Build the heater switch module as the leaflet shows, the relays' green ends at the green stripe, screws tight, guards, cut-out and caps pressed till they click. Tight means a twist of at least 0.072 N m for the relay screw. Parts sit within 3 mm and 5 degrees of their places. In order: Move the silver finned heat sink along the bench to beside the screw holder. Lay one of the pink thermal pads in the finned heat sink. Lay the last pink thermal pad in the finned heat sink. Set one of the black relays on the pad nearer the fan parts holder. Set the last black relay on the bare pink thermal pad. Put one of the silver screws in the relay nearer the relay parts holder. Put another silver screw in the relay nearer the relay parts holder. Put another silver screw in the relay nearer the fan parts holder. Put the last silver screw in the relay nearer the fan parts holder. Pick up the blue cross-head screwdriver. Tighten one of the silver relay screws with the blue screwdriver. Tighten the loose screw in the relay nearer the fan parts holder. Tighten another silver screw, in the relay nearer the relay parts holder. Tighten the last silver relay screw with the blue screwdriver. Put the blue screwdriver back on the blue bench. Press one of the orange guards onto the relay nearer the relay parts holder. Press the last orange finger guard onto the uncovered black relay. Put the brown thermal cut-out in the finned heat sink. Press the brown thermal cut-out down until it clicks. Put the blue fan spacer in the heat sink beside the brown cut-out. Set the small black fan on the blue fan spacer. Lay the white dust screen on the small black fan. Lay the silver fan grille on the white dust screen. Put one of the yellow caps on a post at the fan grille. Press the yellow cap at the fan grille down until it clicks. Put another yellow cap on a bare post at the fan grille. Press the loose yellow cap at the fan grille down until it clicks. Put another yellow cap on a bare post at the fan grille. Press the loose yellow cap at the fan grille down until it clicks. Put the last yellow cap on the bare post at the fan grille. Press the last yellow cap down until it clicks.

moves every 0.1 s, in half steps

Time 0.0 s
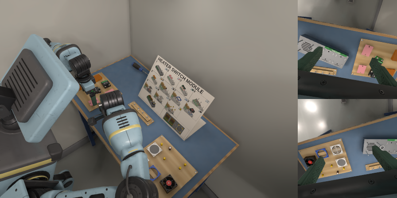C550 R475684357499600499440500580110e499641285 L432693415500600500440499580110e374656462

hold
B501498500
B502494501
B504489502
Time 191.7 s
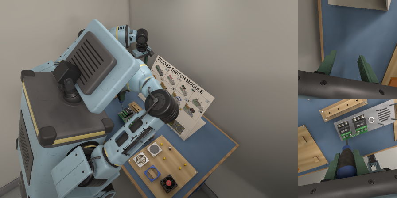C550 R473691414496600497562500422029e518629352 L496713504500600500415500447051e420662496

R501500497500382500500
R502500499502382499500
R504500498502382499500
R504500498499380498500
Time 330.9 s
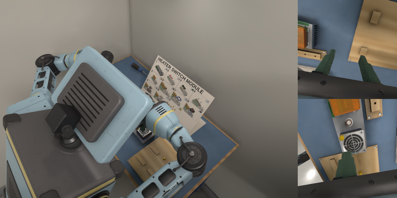C550 R504715379501600499579500562000e543654317 L452712448500600500437500578055e377671448

R580530426e553510414
R580530429e548514410
R577532428501500502500e541518409
R577532428
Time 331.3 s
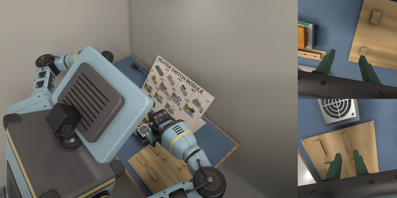C550 R522722363500600500579500562027e554657297 L453713448500600500437500578055e377671448

R569538435500500500500
R555544447
R531542469
R509532491
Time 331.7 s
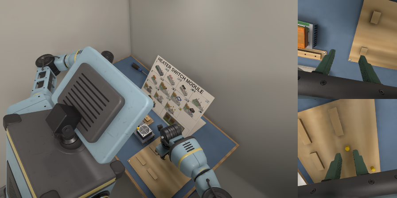C550 R531731353500600500579500562027e558663283 L453712447500600500437500578055e377671448

R501518502
hold
hold
hold
R497514499
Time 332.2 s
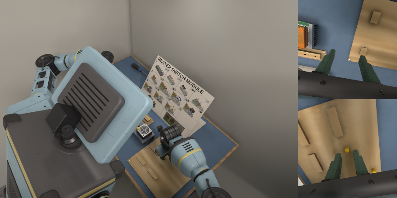C550 R531732353500600500579500562027e558664283 L453712448500600500437500578055e377671448

R497528499
R499536498
R500532500
R500520500
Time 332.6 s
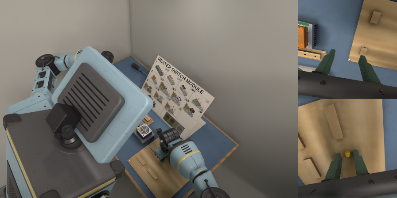C550 R531739353500600500579500562027e558668284 L453713448500600500437500578055e377671448

hold
R500500500
hold
R500500500500500500473
hold
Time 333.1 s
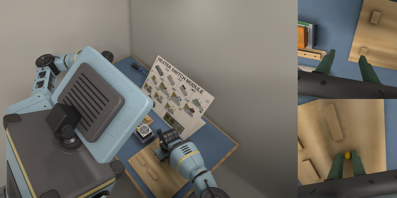C550 R531739353500600500579500562020e558668284 L453713448500600500437500578055e377671448

hold
hold
R500498500
R500488500
R497472504e497478504
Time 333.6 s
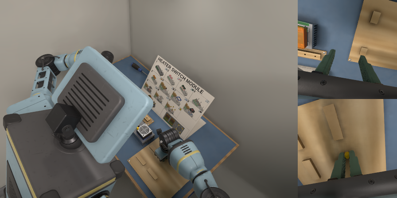C550 R531739353500600500579500562011e558667284 L453713448500600500437500578055e377671448

R486452521
R476438543
R460444565
R450450580
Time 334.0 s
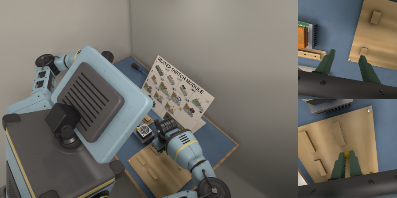C550 R526727362500600500579500562011e556661292 L453713448500600500437500578055e377670448

R447454586499500498500
R447454586
R446454584e449474590
R446458584500500500500e445476583
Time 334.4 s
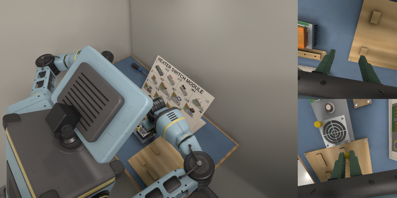C550 R516718378500600499579500562011e547656312 L453713448500600500437500578055e377671448

R450472580e445484574
R460488568e451498561
R478510539
R492522514
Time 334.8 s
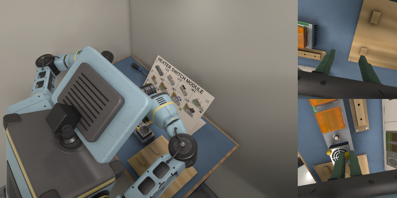C550 R505714395500600499579501562011e537655325 L452712448500600500437500578055e377671448

R500518500500500500500
hold
hold
hold
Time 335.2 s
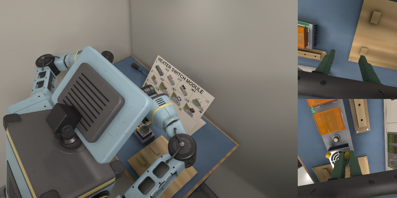C550 R505716395501600499579500562011e537656325 L453713448500600500437500578055e377671448

R500506500
R500510500
R500512500
R500512500502498499500
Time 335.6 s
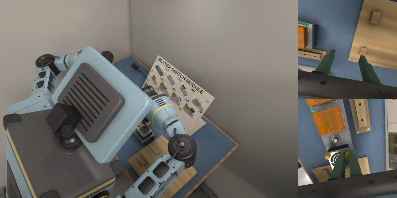C550 R505718395500600499579501562011e537657326 L453713448500600500437500578055e377671448

R500512500
R500510500
R500508500
R499508498
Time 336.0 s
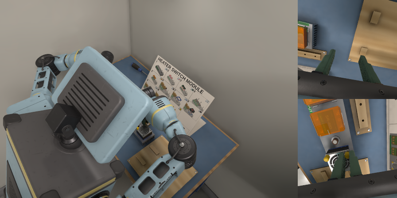C550 R505720395501600499578500563011e537658326 L453713448500600500437500578055e377671448

hold
hold
hold
R500504500
R500506500501500502510
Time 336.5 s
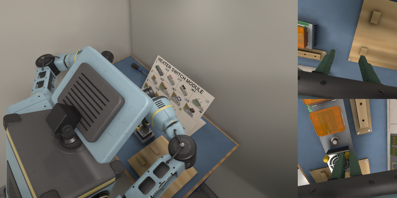C550 R505721395501600499578500563011e537659326 L453713448500600500437500578055e377671448

R500506500501500502509
hold
R500500500
R500498500
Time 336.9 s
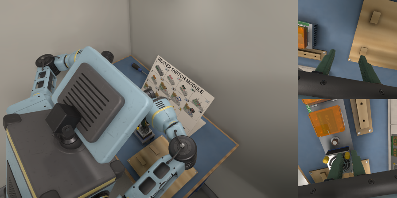C550 R505721394500600500578500563020e537659325 L453713448500600500437500578055e377671448

R500492500
R500484500
R500480500
R500482500
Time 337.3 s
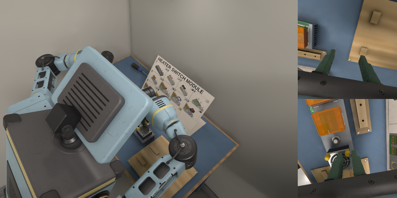C550 R505718394500600500578500563020e537658325 L453713448500600500437500578055e377671448

hold
R501496502
R500498500499500498480
hold
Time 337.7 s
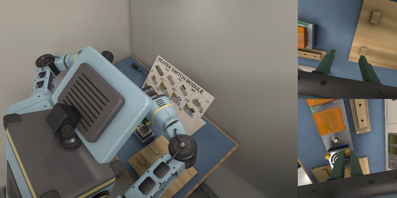C550 R505717394501600499578500563006e537657325 L453713448500600500437500578055e377671448

R500500500500500500500
hold
R500504500
R500512500
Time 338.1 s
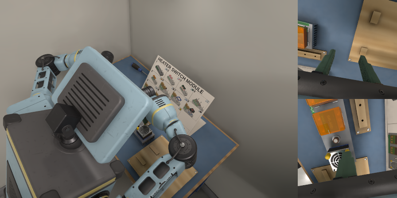C550 R505717394501600500578500563000e537657325 L453713448500600500437500578055e377671448

R500522500
R500526500
R500532500
R500534500
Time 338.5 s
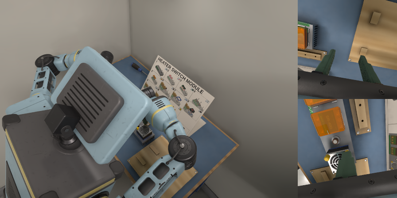C550 R505719395501600501578499562000e537658325 L452712447500600500437500578055e377671448

hold
hold
hold
R500518500
R503502496
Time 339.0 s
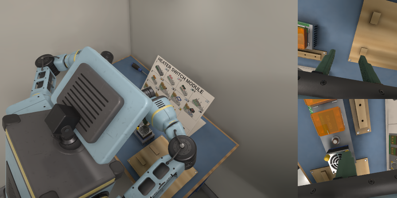C550 R505719395501600500578499562000e537658325 L452713447500600500437500578055e377671448

R516480480498488501500
R538462456500476500500
R556476432500464500500
R570508416500454500527
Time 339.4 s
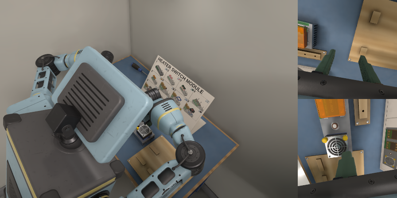C550 R513714386501600500567500575000e544656316 L452712448500600500437500578055e377671448

R576524410498448501500e556508403
R578524409498448501500e548508401
R578522409500448500500
R577526408499448498500
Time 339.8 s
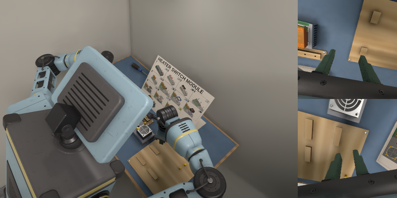C550 R529719366500600500533500594027e555659294 L453713448500600500437500578055e377671448

R577524408499448498500
R576526410498448501500
R569530419498454501500
R558536432499460498500
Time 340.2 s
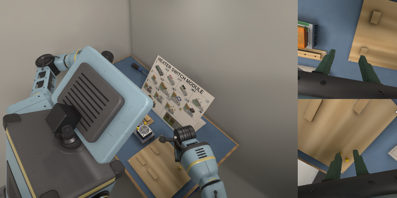C550 R546725347500600500496500600027e559664271 L453712448500600500437500578055e377671448

R534540458499476498500
R511534487
R502522499498498501500
Re500496504
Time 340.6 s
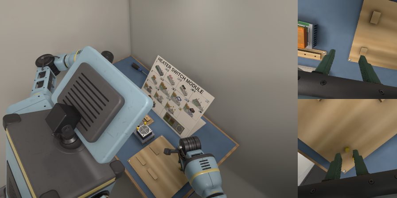C550 R550732341500600500485500599027e560668266 L453713448500600500437500578055e377671448

hold
hold
hold
hold
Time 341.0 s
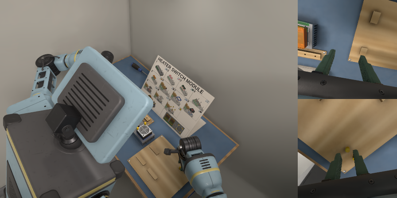C550 R550732341500600500485500599027e560667266 L453712448500600500437500578055e377671448

R498514501
R498530501
R498536501
R500532500
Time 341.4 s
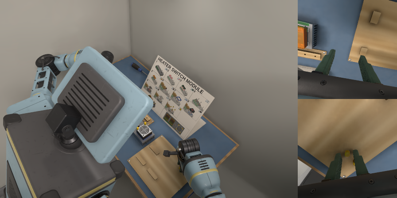C550 R550737341500600500485500599027e560669267 L453713448500600500437500578055e377671448

R499520498
hold
R500500500
hold
R500500500500500500473
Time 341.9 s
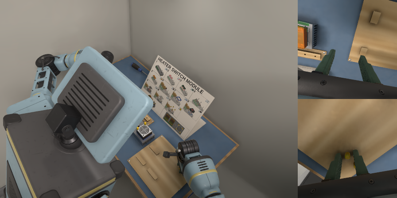C550 R550740341500600500485500599027e560671267 L453713448500600500437500578055e377671448

hold
hold
hold
R500496500
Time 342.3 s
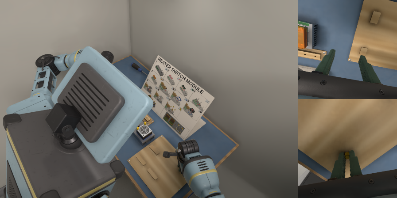C550 R550740341500600500485500599011e560671267 L453713448500600500437500578055e377671448

R498484501
R494468506
R471452523
R445444541
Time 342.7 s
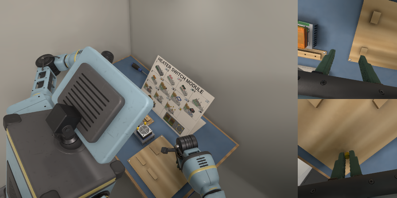C550 R546731345500600500485500599011e560668268 L453712447500600500437500578055e377671448

R424448558e496468571
R413454566e489466588
R410458570
R409458571
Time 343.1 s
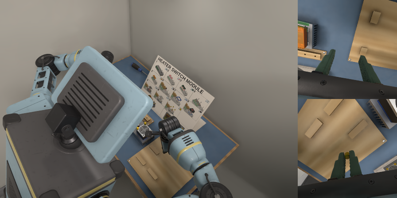C550 R527721359500600499485501599011e557661286 L453713448500600500437500578055e377670448

R408460569
R409458571500500500500
R413466566e456474590
R423474558e455478580
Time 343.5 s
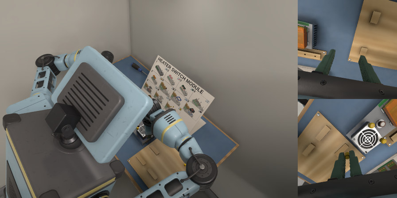C550 R508713374501600499485501599011e549656307 L453712448500600500437500578055e377670448

R451500536e471496550
R481522515
R497520504
hold
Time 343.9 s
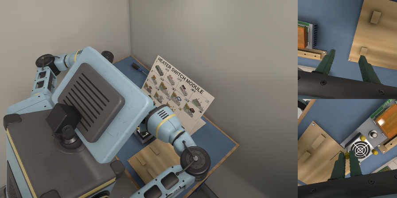C550 R503716377500600499485501599011e546657314 L453712448500600500437500578055e377671448

hold
hold
R499506498
R501512497
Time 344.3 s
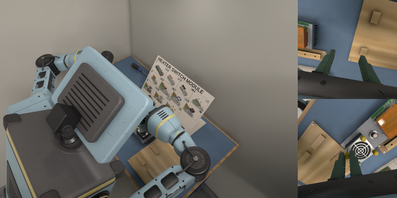C550 R503716377500600499485501599011e546657314 L453713448500600500437500578055e377671448

R502516499501502502500
R501514502
R498512501
R498510501
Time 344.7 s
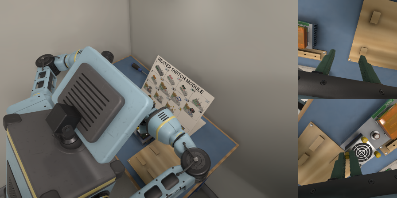C550 R503719377500600500486500599011e546659314 L453713448500600500437500578055e377671448

R500508500
R500508500
hold
R499506498
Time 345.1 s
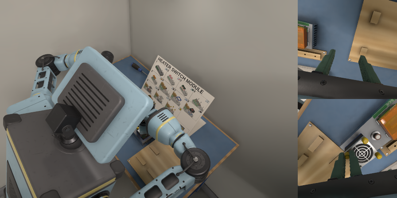C550 R503721377500600500486500599011e546660314 L453713448500600500437500578055e377671448

hold
hold
R499504498
R499506498500500500510
R499504498500500500509
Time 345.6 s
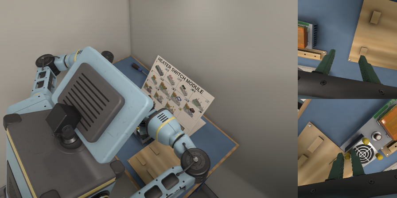C550 R503721377500600500486500599021e546660314 L453713448500600500437500578055e377671448

R500502500
hold
R501498502
R501492502
R500484500
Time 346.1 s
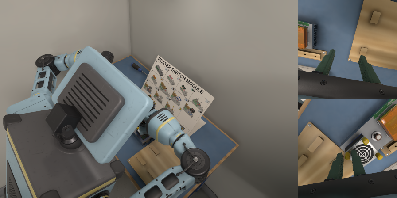C550 R503721377500600500486500599020e546660314 L453713448500600500437500578055e377671448

R500480500
R500482500
R500490500
R500496500
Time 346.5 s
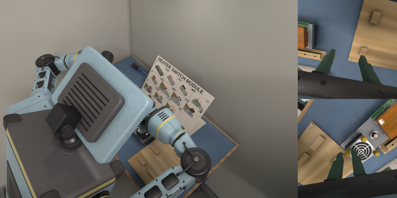C550 R503717377500600500486500599020e546658314 L453713448500600500437500578055e377671448

hold
R500500500500500500480
hold
hold
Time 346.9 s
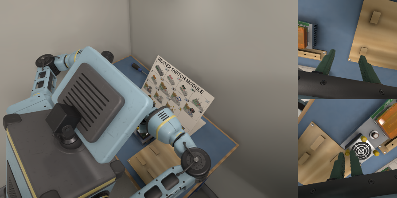C550 R503717377500600500486500599013e546658314 L453713448500600500437500578055e377671448

hold
hold
hold
R500506500
R500518500
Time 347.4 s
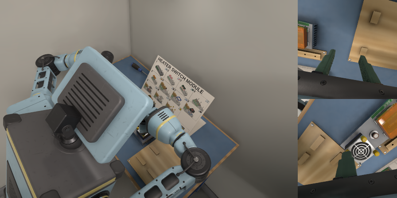C550 R503717377500600500486500599000e546658314 L453713448500600500437500578055e377671448

R500526500
R500530500
R500534500
hold
